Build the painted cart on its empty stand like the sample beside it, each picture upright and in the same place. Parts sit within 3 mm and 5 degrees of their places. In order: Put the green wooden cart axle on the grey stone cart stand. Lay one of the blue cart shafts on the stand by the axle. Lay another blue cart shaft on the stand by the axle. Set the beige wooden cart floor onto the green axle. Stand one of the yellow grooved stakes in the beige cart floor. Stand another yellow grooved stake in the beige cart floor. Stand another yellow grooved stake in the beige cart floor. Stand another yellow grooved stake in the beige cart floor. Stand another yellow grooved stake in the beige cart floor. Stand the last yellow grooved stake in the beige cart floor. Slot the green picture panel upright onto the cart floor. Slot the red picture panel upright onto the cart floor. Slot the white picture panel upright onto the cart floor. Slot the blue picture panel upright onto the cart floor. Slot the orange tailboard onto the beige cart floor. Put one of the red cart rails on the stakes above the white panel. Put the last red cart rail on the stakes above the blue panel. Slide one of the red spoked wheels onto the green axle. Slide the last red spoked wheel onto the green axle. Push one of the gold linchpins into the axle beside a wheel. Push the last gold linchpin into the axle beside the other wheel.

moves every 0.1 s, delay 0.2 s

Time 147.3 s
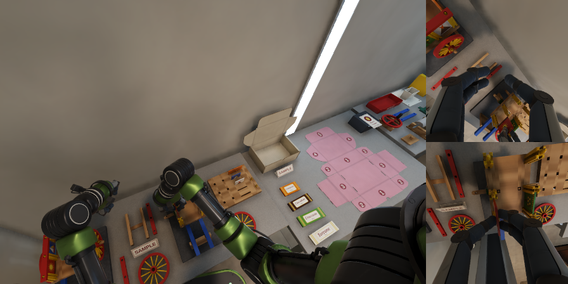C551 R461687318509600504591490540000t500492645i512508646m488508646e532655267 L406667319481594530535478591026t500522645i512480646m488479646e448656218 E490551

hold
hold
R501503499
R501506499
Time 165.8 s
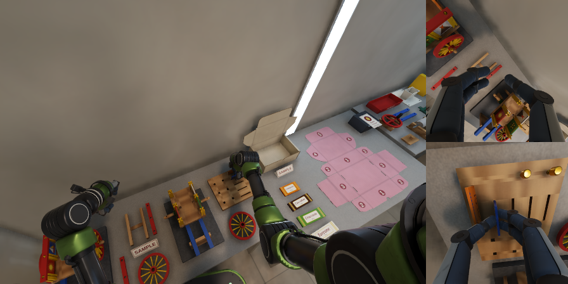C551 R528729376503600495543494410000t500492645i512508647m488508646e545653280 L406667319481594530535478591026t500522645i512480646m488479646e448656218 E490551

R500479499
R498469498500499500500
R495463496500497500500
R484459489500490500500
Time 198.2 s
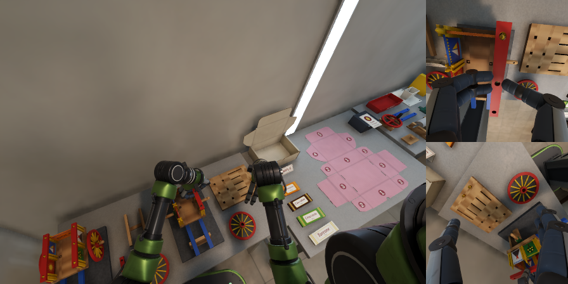C551 R538687341492600502472500404126t500425645i512574646m488574647e550657241 L478693335500600500591500542013t500516628i512486630m488486630e443657246 E490551

L500503499
L500502499
hold
hold
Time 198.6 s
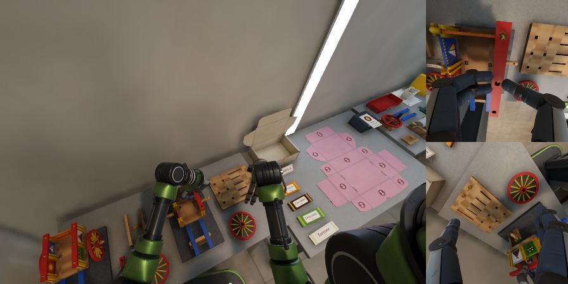C551 R538687341492600502472500404126t500425645i512574646m488574647e550657241 L478695335500600500591500542013t500516628i512486630m488486630e443657245 E490551

hold
L499501499t500496499i500504498m500504498
L499503498
L500505498
L500507498
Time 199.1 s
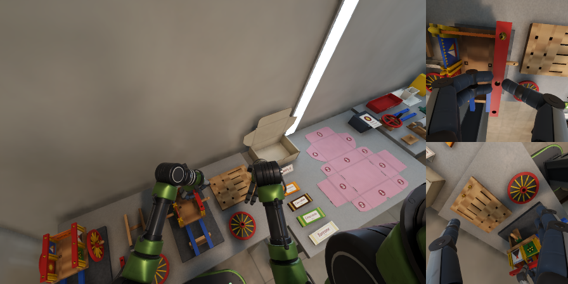C551 R538687341492600502472500404126t500425645i512574646m488574647e550657241 L478695335500600500591500542013t500516628i512486630m488486630e443657245 E490551

L500508499
L500509499
L500507499
L500505499
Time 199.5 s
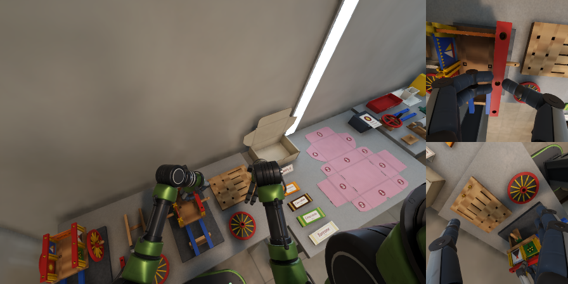C551 R538687341492600502472500404126t500425645i512574646m488574647e550657241 L478698335500600500591500542013t500516629i512486630m488486630e443657245 E490551

L500503499
hold
hold
hold
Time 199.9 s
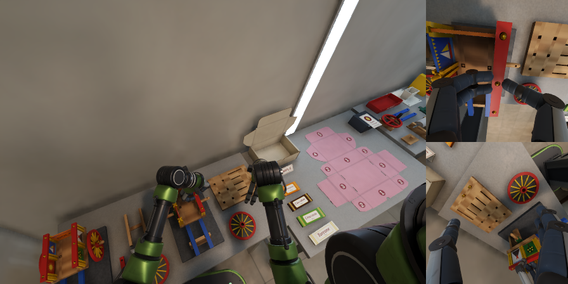C551 R538687341492600502472500404126t500425645i512574646m488574647e550657241 L478700335500600500591500542013t500516629i512486629m488486629e443657245 E490551

Lt500497499i500502500m500502500
Lt500500501i500501500m500501500
Lt500502500i500499500m500499500
Lt500503500i500497500m500497500
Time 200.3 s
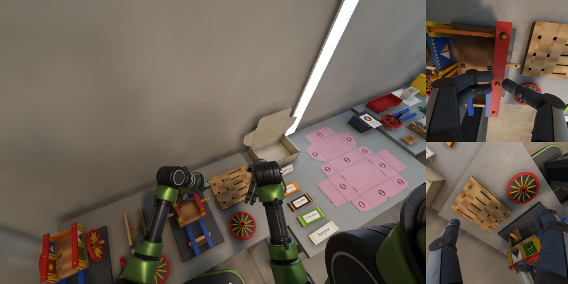C551 R538687341492600502472500404126t500425645i512574646m488574647e550657241 L478700335500600500591500542013t500516629i512486630m488486630e443657245 E490551

Lt500504500i500496500m500496500
Lt500503500i500496500m500496500
Li500496500m500496500
Lt500501500
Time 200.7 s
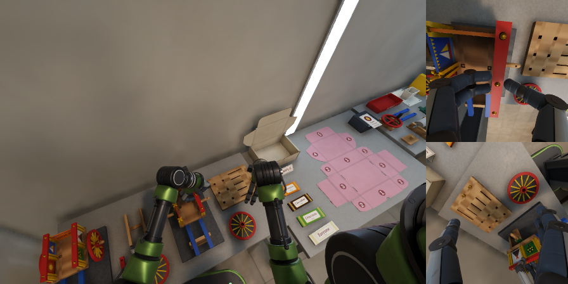C551 R538687341492600502472500404126t500425645i512574646m488574647e550657241 L478700335500600500591500542020t500520629i512483630m488483630e443657244 E490551

L500496499t500501500
L500492499
L498486499501501500500
L495479500503503502500i500499501m500499501
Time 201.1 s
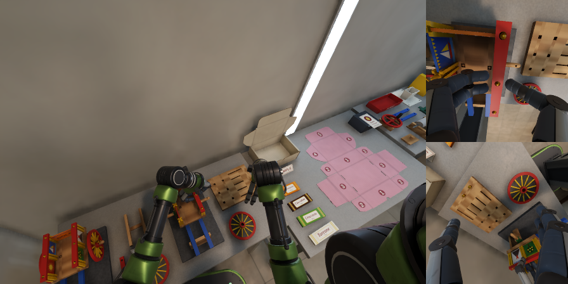C551 R538687341492600502472500404126t500425645i512574646m488574647e550657241 L478700335500600500591500542025t500522629i512480630m488480630e443657244 E490551

L486476503508507506500
L474479506514513512500
L461485508519519517500
L451490509522524522500
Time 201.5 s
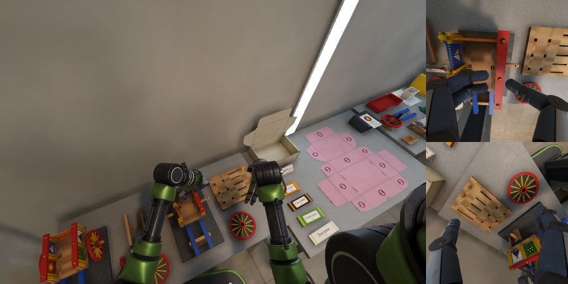C551 R538687341492600502472500404126t500425645i512574646m488574647e550657241 L475693336496600506593501537026t500522629i512479631m488479631e442657244 E490551

L445492509522526525500
L441493507521528528500
L438494505518528530500
L436495502515528532500
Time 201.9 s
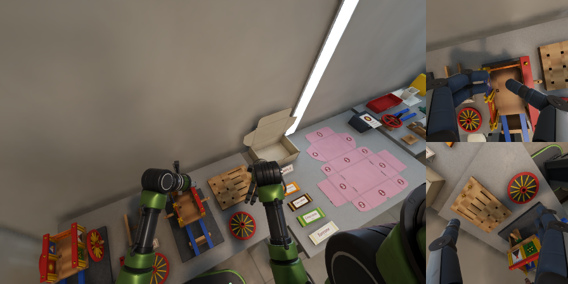C551 R538687341492600502472500404126t500425645i512574646m488574647e550657241 L458689341477591536597520512026t500522629i512479631m488479631e441657237 E490551

L434497499512528533500
L431498495508529534500
L429499490504529535500
L427498486500529535500
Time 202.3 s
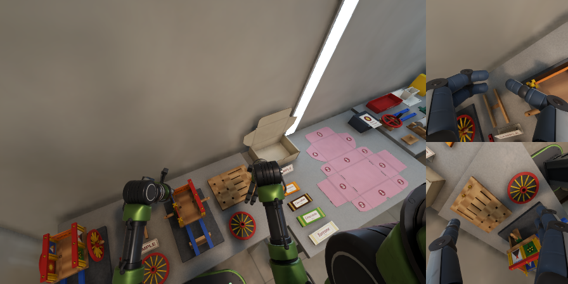C551 R538687341492600502472500404126t500425645i512574646m488574647e550657241 L434687342463570561583555487026t500522629i512479631m488479631e440657227 E490551

L426498482497528535500
L426499478493528534500
L426499473489527533500
L428498469486527532500
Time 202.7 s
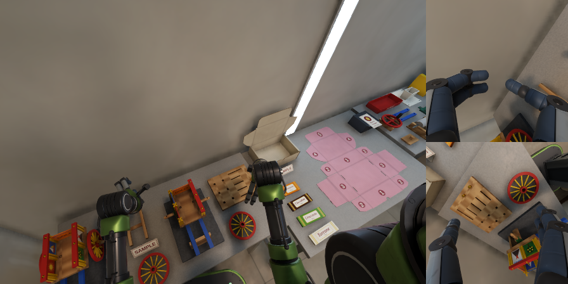C551 R538687341492600502472500404126t500425645i512574646m488574647e550657242 L408686338462554576544582464026t500522629i512479631m488479631e443657221 E490551

L430497464482527530500
L432497461479527528500
L434498457476527525500
L437499454473527523500
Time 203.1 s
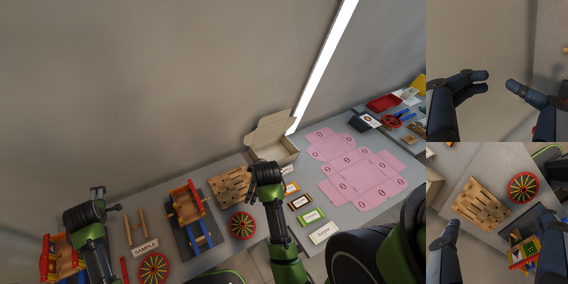C551 R538687341492600502472500404126t500425645i512574646m488574647e550657242 L383686328470554579495582442026t500522629i512479631m488479631e446657222 E490551

L442500452470527519500
L446500451468527516500
L450500450467527512500
L454501449465527509500
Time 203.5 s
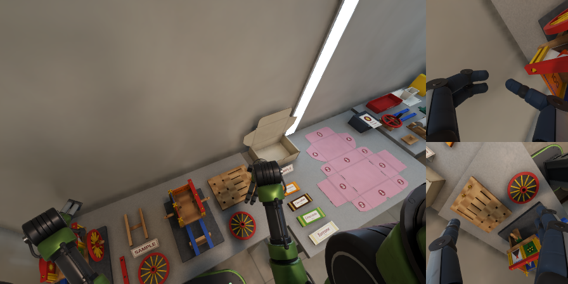C551 R538687341492600502472500404126t500425645i512574646m488574647e550657242 L362686312479571567454554429026t500522629i512479631m488479631e444657229 E490551

L459501449465526505500
L464502451465525502500
L469501455468523499500
L474501459470521497500
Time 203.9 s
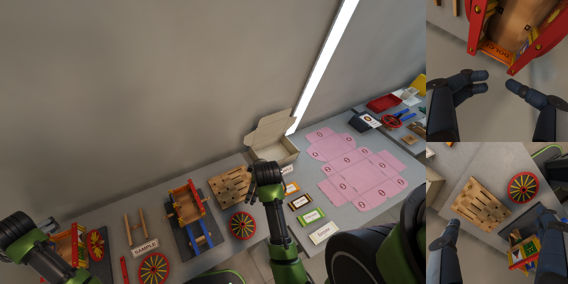C551 R538687341492600502472500404126t500425645i512574646m488574647e550657242 L346687293489592539427519434026t500522629i512479631m488479631e435657236 E490551

L480501466475517496500
L487501475482513496500
L493500485489508498500
hold
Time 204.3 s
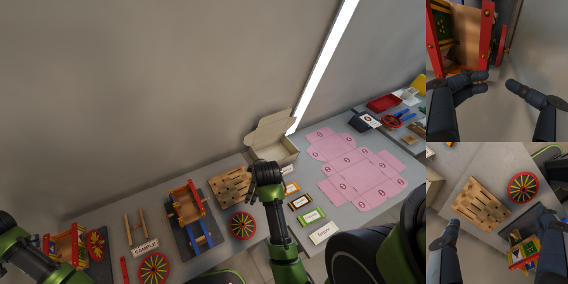C551 R539687341492600502472500404126t500425645i512574646m488574647e551657242 L338688279498600507413502451026t500522629i512479631m488479631e426656241 E490551

L500499497498501500500
hold
hold
hold
B499498500
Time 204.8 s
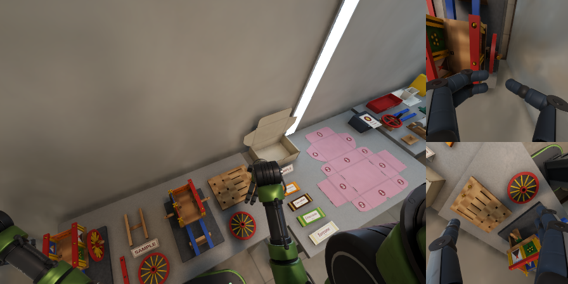C551 R538687341492600502472500404126t500425645i512574646m488574647e550657242 L336688276500600500410500455026t500522629i512479631m488479631e424656242 E490551

B497489500
B494477500
B491464500
L508495499 B488454499
B486445499
